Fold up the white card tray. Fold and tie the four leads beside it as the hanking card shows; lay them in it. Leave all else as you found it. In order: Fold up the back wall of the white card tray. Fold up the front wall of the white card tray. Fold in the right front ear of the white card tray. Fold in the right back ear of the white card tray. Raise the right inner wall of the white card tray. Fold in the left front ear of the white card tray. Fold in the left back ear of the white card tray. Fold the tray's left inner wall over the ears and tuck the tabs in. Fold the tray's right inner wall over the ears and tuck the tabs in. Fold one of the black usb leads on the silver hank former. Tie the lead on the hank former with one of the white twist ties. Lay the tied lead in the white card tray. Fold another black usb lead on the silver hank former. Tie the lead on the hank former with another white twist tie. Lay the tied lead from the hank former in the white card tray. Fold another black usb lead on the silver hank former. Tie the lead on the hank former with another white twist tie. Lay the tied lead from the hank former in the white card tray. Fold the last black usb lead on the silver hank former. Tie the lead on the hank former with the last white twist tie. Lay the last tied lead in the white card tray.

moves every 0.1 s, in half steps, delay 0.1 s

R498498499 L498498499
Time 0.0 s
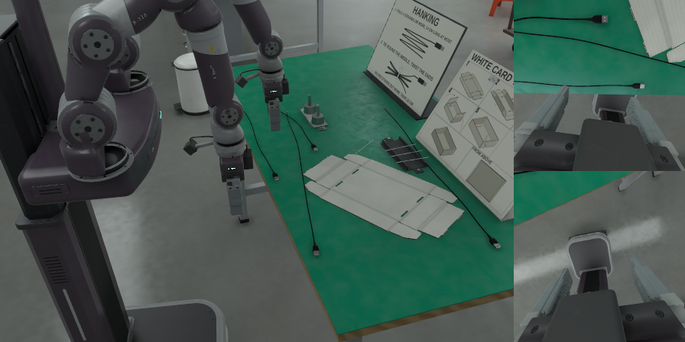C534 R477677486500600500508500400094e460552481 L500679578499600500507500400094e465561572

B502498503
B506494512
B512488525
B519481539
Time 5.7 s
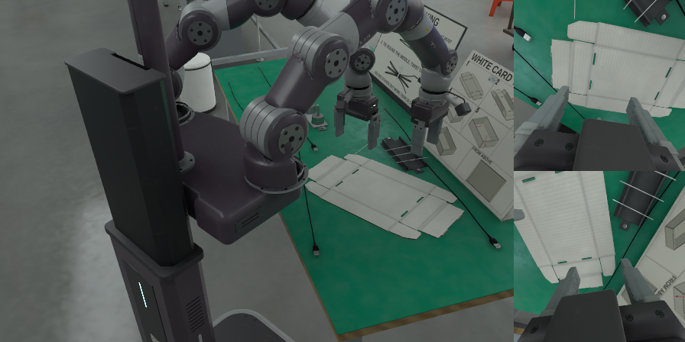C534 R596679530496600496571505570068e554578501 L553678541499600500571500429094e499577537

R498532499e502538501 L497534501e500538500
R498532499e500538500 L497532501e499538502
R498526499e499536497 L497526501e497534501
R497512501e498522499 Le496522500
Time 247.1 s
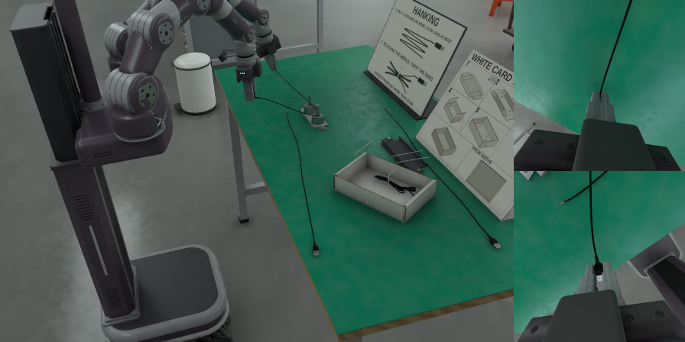C534 R486687650507599511462512409013e450591595 L502703730518597516412523459002e446610681

R600430594540564487500
R616432577544564489500
R626440560546564490500
R635458549548566493500
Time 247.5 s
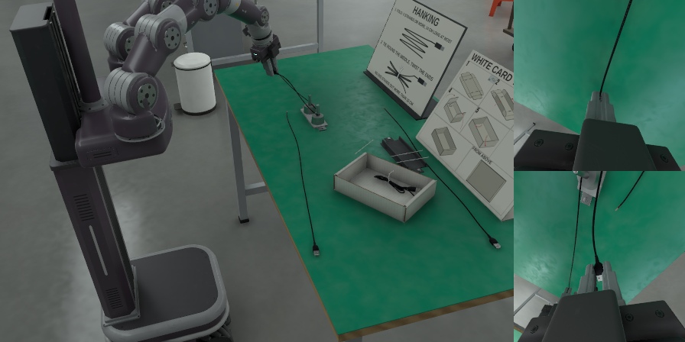C534 R508674667523592532428538442013e456596596 L502703730518597516412523459002e446610681

R638478542550568494500
R629496530552562495500
R609506520549550492500
R572514512538532492500
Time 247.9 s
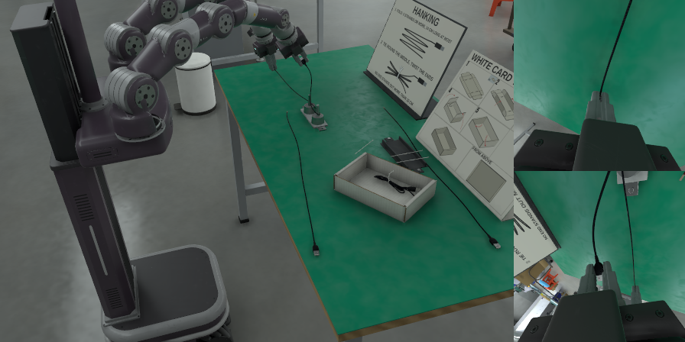C534 R534673674542578547414551492013e465610597 L502703730518597516412523459002e446610681

R537522512524516492500
R517544520519508489500
R508570529518502487500
R486582527509494487500
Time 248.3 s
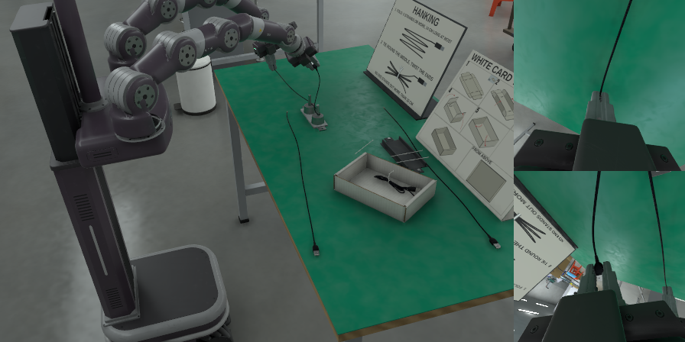C534 R539682679550567555417556506014e466622598 L502703730518597516412523459002e446610681

R460578520496484491500
R426566509473468495500
R401552496453456500500
R399526482445450503500
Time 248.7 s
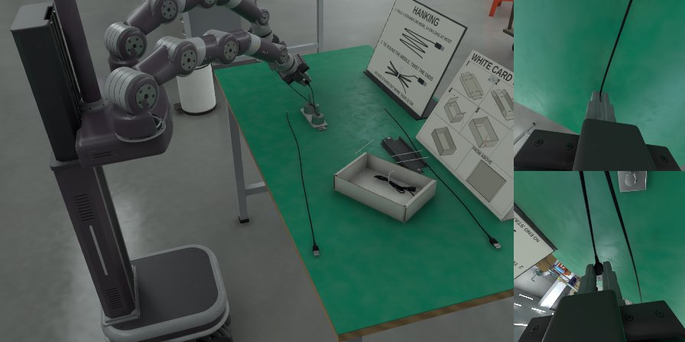C534 R526697681542574552421558480013e462626601 L502703730518597516412523459002e446610681

R407508466445446503500
R408498444443434502500
R405496422438420502500
R413496402443412502500
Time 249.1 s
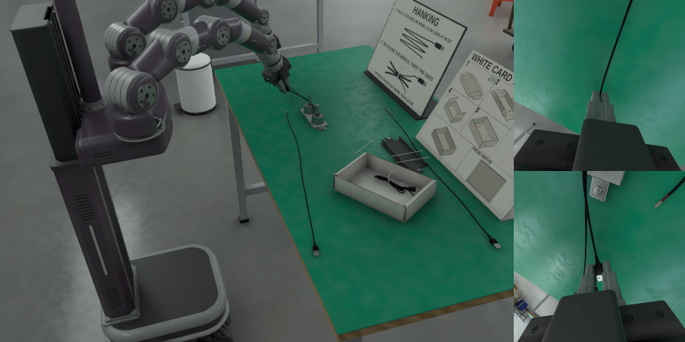C534 R505698669521593529450536421013e458614602 L502703730518597516412523459002e446610681

R431496388450410501500
R455496378456408502500
R477494374462406503500
R502492373471406503500
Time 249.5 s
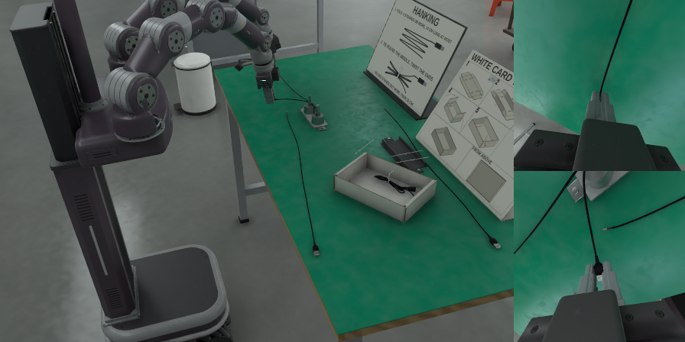C534 R498698648509599512504512401013e458601596 L502703730518597516412523459002e446610681

R525490376479406501500
R549482386486406497500
R567476400489406495500
R584468419493406487500
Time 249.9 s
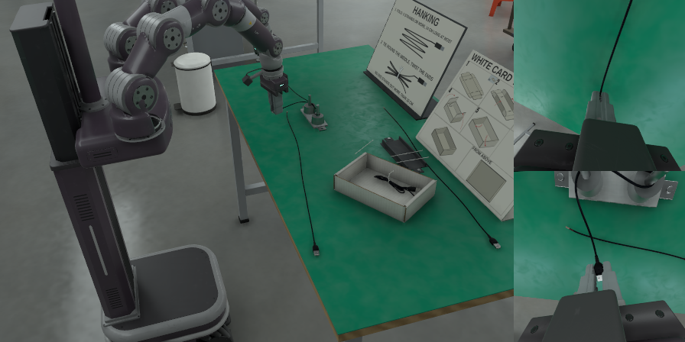C534 R507695625505600505565501424013e464594585 L502703730518597516412523459002e446610681

R595462441497406483500
R604462463498406477500
R606470482497408471500
R606484500496410469500
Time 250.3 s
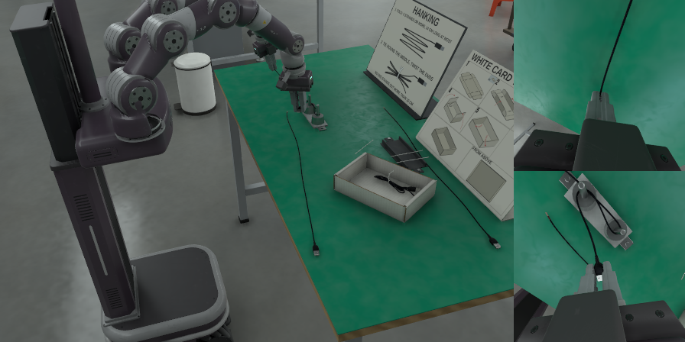C534 R530688617516598511598485490013e470595578 L502703730518597516412523459002e446610681

R601496514493410465500
R590508521493418465500
R577514526491430469500
R553524518494450477500
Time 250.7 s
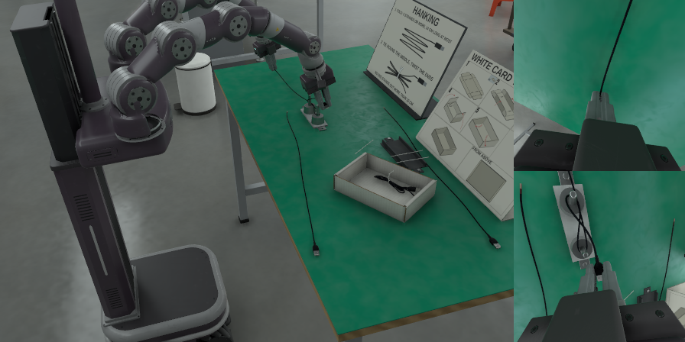C534 R546690621528595517586468539013e477606578 L502703730518597516412523459002e446610681

R534530513497470483500
R516538508498484490500
R506544510498488495500
R496546516499490497500
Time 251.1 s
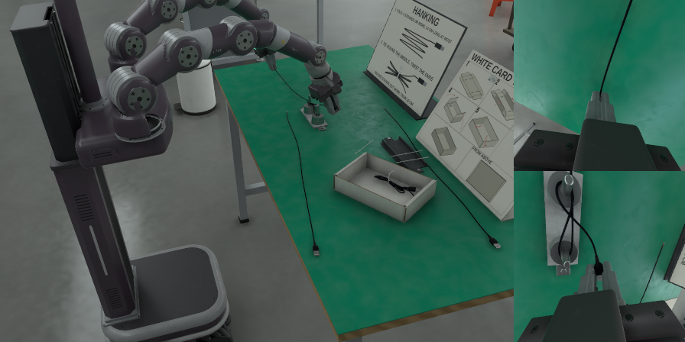C534 R551698624532593519576463553013e479615580 L502703730518597516412523459002e446610681

R487542520498492499500
R486524513498494499500
R494506504
hold
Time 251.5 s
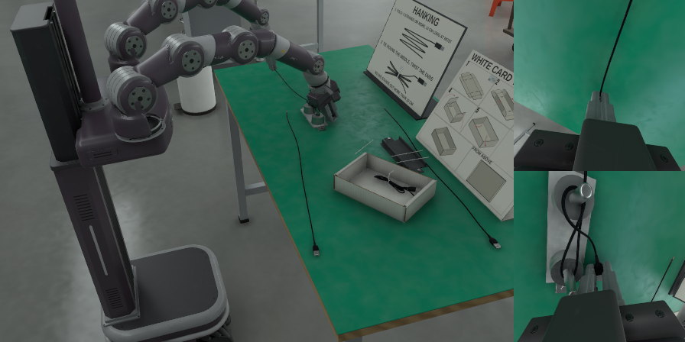C534 R549704627532593520573463557013e479620582 L502703730518597516412523459002e446610681

hold
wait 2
R498498499500500500504
hold
R496498498500500500510
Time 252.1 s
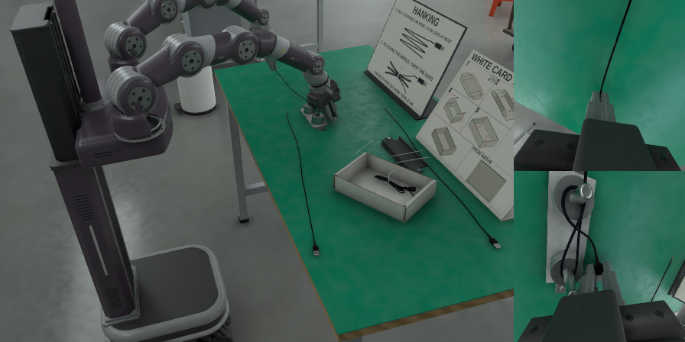C534 R549704628531593520573463557014e479620582 L502703730518597516412523459002e446610681

R497498496502500501506
hold
R497498496500500500500
R501468498
